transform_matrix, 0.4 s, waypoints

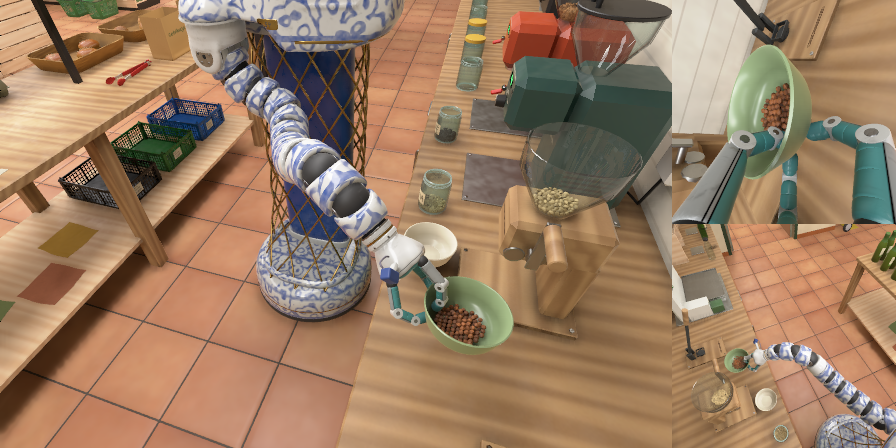R 728 553 126, 32 77 -55, -13 -53 -84, 29, tips 0 8 133, 21 21 134, -21 21 135. Camera 1119 497 672, -68 -23 -69, -30 95 -2
matrix: 0.938 -0.130 0.322 0.728 -0.340 -0.534 0.774 0.553 0.071 -0.835 -0.545 0.126; gripper: 0.029; thumb: 0.000 0.008 0.133; index: 0.021 0.021 0.134; middle: -0.021 0.021 0.135

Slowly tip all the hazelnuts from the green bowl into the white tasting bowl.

matrix: 0.942 0.180 0.284 0.692 -0.119 -0.611 0.783 0.501 0.315 -0.771 -0.554 0.143; gripper: 0.028; thumb: 0.000 0.021 0.119; index: 0.019 0.011 0.132; middle: -0.020 0.011 0.133
